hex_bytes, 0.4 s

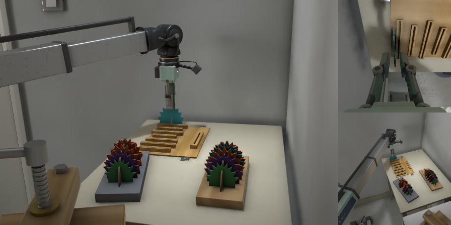R -7 315 1166, -1 100 0, -20 0 -98, 20. Base. Camera 401, -1 28 96, 100 3 0

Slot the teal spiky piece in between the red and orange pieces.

800800800800800800FFF800800800
